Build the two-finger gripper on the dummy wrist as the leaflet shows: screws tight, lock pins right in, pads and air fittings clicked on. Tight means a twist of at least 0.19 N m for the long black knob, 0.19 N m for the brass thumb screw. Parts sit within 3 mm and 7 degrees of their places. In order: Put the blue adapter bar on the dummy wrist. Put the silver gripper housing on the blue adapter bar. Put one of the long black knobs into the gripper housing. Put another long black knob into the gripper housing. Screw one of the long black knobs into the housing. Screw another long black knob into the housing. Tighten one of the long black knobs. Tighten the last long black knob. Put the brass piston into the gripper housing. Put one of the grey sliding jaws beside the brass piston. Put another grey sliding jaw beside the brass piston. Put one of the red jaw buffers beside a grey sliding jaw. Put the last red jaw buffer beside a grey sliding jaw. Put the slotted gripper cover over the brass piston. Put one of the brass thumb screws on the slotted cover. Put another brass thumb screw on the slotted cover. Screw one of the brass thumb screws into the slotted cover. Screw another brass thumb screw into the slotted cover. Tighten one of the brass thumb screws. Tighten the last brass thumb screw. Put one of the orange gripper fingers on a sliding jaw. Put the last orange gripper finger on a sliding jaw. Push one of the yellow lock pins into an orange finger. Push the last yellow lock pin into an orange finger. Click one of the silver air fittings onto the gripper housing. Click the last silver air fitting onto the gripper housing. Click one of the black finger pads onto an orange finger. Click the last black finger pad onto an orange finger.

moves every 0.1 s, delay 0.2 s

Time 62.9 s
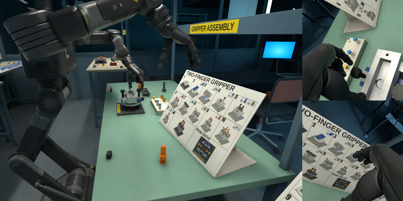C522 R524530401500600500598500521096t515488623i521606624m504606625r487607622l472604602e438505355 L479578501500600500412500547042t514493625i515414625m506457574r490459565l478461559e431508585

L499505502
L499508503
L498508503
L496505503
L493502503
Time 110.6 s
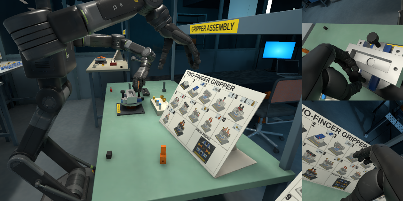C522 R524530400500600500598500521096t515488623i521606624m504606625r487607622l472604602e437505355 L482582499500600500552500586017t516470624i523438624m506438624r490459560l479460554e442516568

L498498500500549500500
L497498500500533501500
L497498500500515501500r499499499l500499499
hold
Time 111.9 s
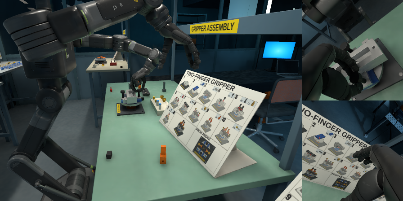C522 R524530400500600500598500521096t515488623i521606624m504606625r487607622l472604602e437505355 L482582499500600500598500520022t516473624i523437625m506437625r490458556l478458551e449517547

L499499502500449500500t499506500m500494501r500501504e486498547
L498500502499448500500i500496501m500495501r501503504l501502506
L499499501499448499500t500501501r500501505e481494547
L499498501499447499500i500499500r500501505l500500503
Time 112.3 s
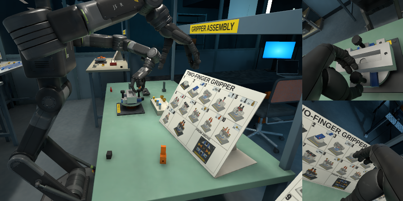C522 R524530401500600500598500521096t515488623i521606624m504606625r487607622l472604602e437504355 L482582499500600501576500565033t516478624i523430625m506430624r490458559l478459553e446517559

L500498501500447499500t500499500l500500502e480484538
L499498500499458500500t500494500i500506500m500506500r500500503l500501502
L499498500499477500500t500488500i500511500m500511500l501501502
Lt500488500i500511500m500512500
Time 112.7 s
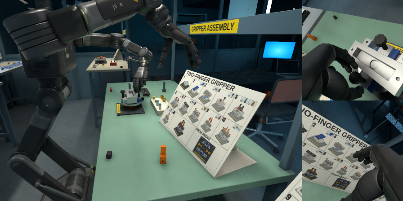C522 R524530401500600500598500521096t515488623i521606624m504606625r487607622l472604602e437505355 L482582499500600501517499599036t515479624i523428625m506428625r490460564l478460558e438514576

Lt500496500i500505500m500505500
Li500501500
Lt501485496i499506498m500506497r500500499l500500499
Lt502472490i498512496m499512494r500500497l500500497
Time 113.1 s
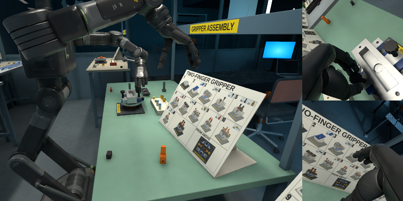C522 R524530401500600500598500521096t515488623i521606624m504606625r487607622l472604602e437505355 L482582499500600500496500600021t516473625i524438626m506438626r490460566l479461560e436511579

Lt503464485i498516494m499516492l501500497
L499499501500510500500t503466485r500500497e504503494
L499499500500529500500t503466485i497516494m500517492r500500497l501499497
L499499500500544500500t502467486e517516470
L499499500499550500500r500500497
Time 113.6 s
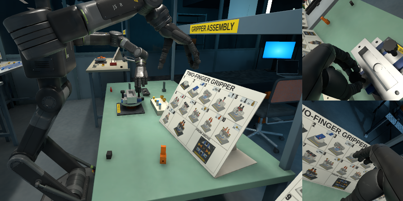C522 R524530401500600500598500521096t515488623i521606624m504606625r487607622l472604602e437505355 L482582499500600500500500600016t516470624i524439625m505438625r490460563l479461557e436512579

L499499500499553500500r500500497l500500498e521508454
L499499500500553500500
L498499500500552500500r500499497l500500498
L498499500500552500500e514499449
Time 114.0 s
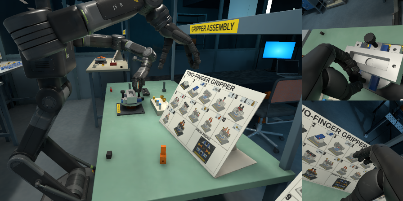C522 R524530401500600500598500521096t515488623i521606624m504606625r487607622l472604602e437505355 L482582499500600499559500581016t517470624i524439625m507438625r490460560l479460554e443517566

L498499500500541500500
L498499500501524500500t500467486r499499499l500499499
L498499500
hold
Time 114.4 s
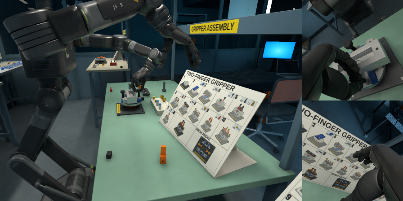C522 R524530401500600500598500521096t515488623i521606624m504606625r487607622l472604602e437504355 L482582499500600499596500528016t518470624i523439625m507439625r490459557l479460552e449517549

Lt498467486r500498499l500499499
Lt498474491i498512496m499512495r500499499l500499500
L498498500t499491498i499504499m500504499r501500500l501500500
Lt500501500i500499500m500499500r500501501l500501501
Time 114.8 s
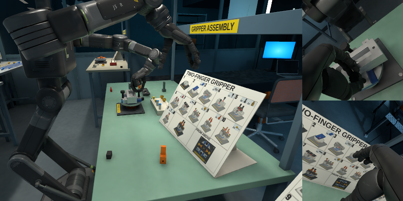C522 R524530401500600500598500521096t515488623i521606624m504606625r487607622l472604602e437504355 L482582499500600500598500521016t518471624i523439625m507439625r490458556l478459551e449517547

Lt500501500i500499500
L499498500t500501500i500498500m500498500
Lt500501500i500498500m500498500
Lt499504500i500494500m500494500r500501501l501500501
Lt497507499i500491500m500492500r500502503
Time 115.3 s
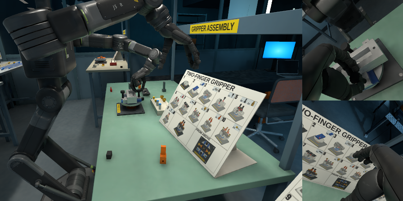C522 R524530401500600500598500521096t515488623i521606624m504606625r487607622l472604602e437504355 L482582499500600500598500521021t519474625i524437626m506437625r490458557l478459552e449517546

Lt497505499i500493500r500501506l501501505
Lt497502500
Lr500500503l500501503
L499500501500490500500t499499500r500500502l500500502
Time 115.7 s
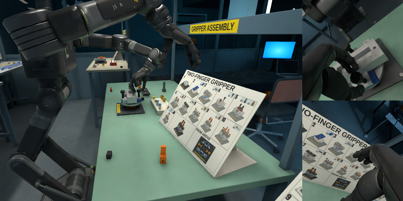C522 R524530400500600500598500521096t515488623i521606624m504606625r487607622l472604602e437504355 L482582499500600500598500521035t517479624i524429626m506429626r490460560l479460553e449517546

L499500501500471499500r500500502l500500502
L498500502500456499500r500500502e490501542
L498500502499450500500r500500502l500500502
L499499501499448500500e483496548
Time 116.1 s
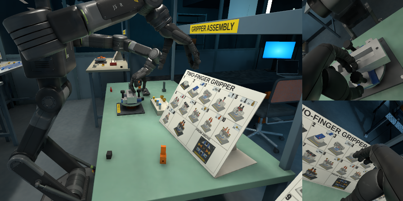C522 R524530400500600500598500521096t515488623i521606624m504606625r487607622l472604602e437504355 L482582499500600500593500536035t515479624i524428626m506428626r490460564l478461558e448517550

L499498500499448500500
L499498500500447500500
L499499501500448500500l501500500e481484536
L499498501499458499500t500495500i500506500m500506500
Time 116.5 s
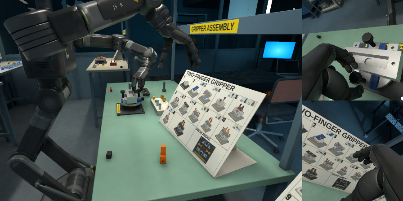C522 R524529401500600500598500521096t515488623i521606624m504606625r487607622l472604602e437505355 L482582499500600500550500587035t515479624i524428626m506428626r490460566l478461559e442516568

L499498501498477499500t500489500i500512500m500512500
Lt500488500i500513500m500512500
Lt500490500i500506500m500506500
Lt500494498i499503499m500504498
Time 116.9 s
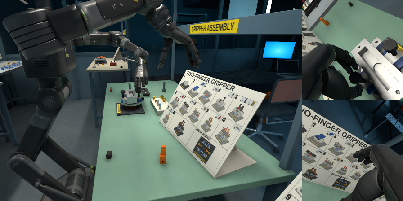C522 R524530401500600500598500521096t515488623i521606624m504606625r487607622l472604602e437504355 L482582499500600500497500600026t515474624i524433626m506434626r490460566l479461559e436511579

Lt501481493i498508496m499509495r500499498l500500498
Lt503470487i498514494m499515492r500500497
L499499500t503468486i498515494m499516492l501500497
L499499500500510500500t502475491i498511496m499512495r500500497
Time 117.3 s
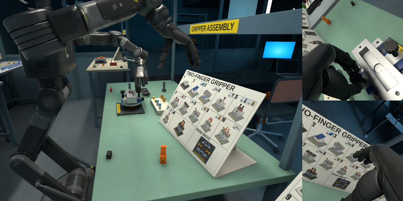C522 R524530401500600500598500521096t515488623i521606624m504606625r487607622l472604602e437504355 L482582499500600499497501600018t515471624i523439625m506438625r490460565l479460558e436511579

L499499500501529500500t502478492m499511495r500500497l501500498
L499499500501545500500t502474490i498512495m499513494r500500497l500500498e517515469
L498499500500551500500t501471489i498515495m500514494r500500497l500500498
L498499500499552500500t500468487i498517494m500515493l500500498
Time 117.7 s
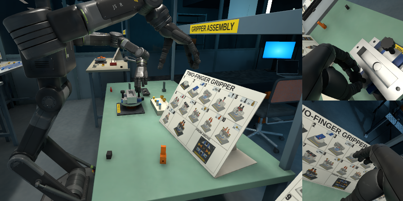C522 R524529401500600500598500521096t515488623i521606624m504606625r487607622l472604602e437504355 L482582499500600500512500599017t517470624i523438625m505439625r490460562l479460556e437514577

L498499501500552500500m500514493r500499497l500499498e520504451
L498499501500553500500t498468486l500499498
L498499501501553500500l500499498
L497498501501542501500t496469486r500499499e510498458
